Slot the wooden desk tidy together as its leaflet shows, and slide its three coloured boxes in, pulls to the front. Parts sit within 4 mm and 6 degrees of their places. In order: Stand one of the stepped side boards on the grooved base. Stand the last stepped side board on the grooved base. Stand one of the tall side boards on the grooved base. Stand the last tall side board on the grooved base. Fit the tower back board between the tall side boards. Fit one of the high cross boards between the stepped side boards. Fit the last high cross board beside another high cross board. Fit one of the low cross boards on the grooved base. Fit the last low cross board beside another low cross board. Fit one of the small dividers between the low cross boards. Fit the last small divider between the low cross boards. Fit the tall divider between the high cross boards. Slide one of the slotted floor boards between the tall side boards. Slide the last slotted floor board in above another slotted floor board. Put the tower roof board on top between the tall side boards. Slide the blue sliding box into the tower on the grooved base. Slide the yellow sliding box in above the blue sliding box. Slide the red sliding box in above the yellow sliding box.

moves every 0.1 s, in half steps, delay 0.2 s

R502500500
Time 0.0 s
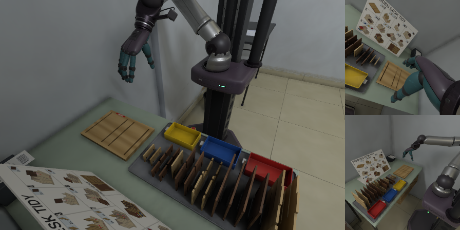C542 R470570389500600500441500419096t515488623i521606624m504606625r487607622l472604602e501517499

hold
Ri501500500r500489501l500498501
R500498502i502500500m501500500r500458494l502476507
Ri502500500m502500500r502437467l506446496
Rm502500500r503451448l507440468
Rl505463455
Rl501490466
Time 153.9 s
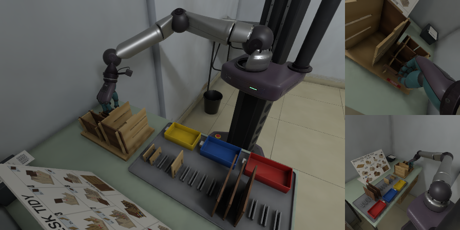C542 R427626405508599509452511413000t515541625i522557625m503556624r490540566l479539559e508547467

R502502500
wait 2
Rt499496500i500503500m500503500
Rt499497499i499503500
Rt500498499i499503500m501503500
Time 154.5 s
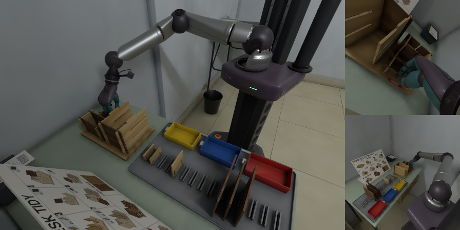C542 R427628405507599508452511413001t515541625i522557625m503556624r490540566l479539559e508548468

Rt500497500i500503500m500503500
Rt499498500i500503500
Rm500502501
hold
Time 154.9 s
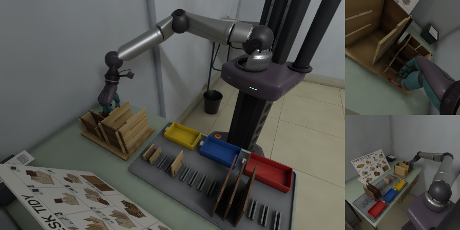C542 R427628405507599508452511413008t515537624i521561625m504560624r490540566l479539559e508548468

Rm501500501
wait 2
R502474500t501496500i503499500m502501500
R502446500
R502408500e511458504
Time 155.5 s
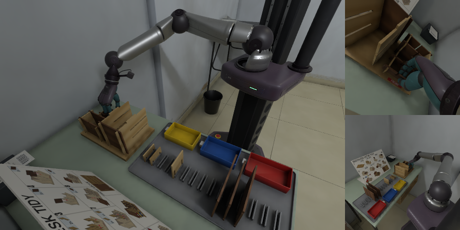C542 R427628405507599508452511413010t514536624i521562625m505561625r490540566l479539559e508548468

R504382499e515446503
R505366497500502500500e516436499
R511366492500506500500e519428494
R522392475500518500500e525422493
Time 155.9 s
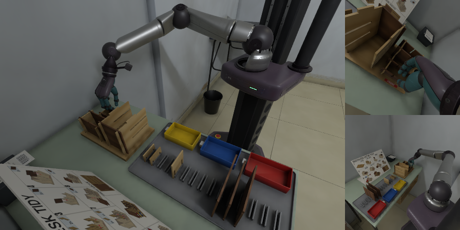C542 R427613405507599508452511413014t515533624i524562625m506562625r490540566l479539559e510539468

R535426460500532500500e529418490
R543458449500542502500e531416484
R548480444500548502500e531414471
R550494441500548502500e528414458
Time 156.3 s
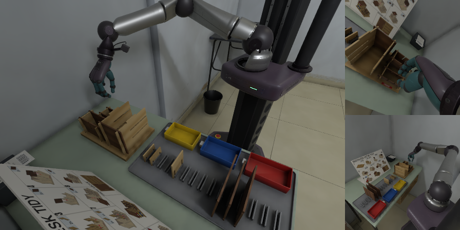C542 R430596401508599508442511419014t514533624i524562625m506562625r490540566l479539559e515526467

R550498441500548502500e530412443
R550500441500548502500e529412429
R550498441500550502500e532414416
R550498441500550502500
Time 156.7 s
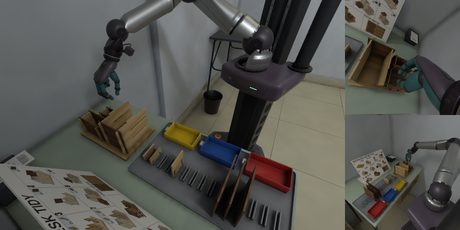C542 R437595392509599506425511435014t514533624i524562625m506562625r490540566l479539559e518515462

R550498443500550502500
R550498443500550502500
R550498443500550502500
R550496443500548502500
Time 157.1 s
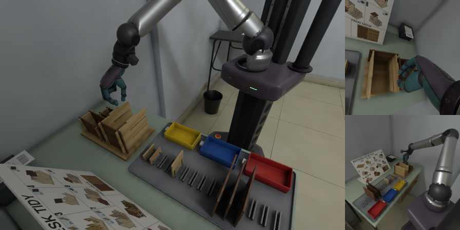C542 R446596381509599504408510462014t514533624i524562625m506562625r490540566l479539559e525499443

R548496442500548502500
R548496442500550502500e526478415
R548498444501550504500e521486422
R548498444501550504500
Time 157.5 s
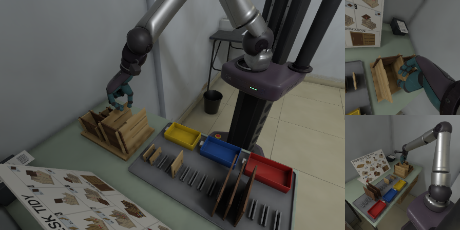C542 R454595372509600501401509489014t514533624i524562625m506562625r490540566l479539559e530493427

R548498444501548504500
R548498444500548502500
R548498444500550502500
R550500443500550502500
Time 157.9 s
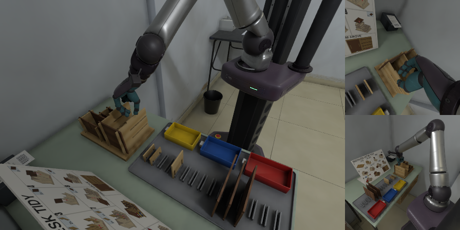C542 R461595362508600499402508516014t515533624i524562625m506562625r490540566l479539559e533492415

R548508444500548502500
R541540451500540502500
R531578463500532500500e471548436
R520612478500520500500e460560443
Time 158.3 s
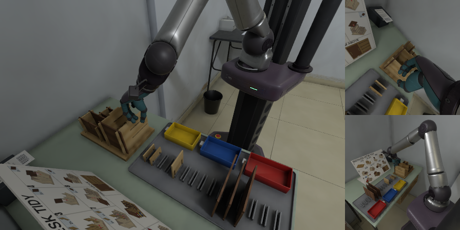C542 R469596352506600497410506543014t515533624i524562625m506562625r490540566l479539559e534494404

R510624490e455566450
R506614499
R503590504
R501556504
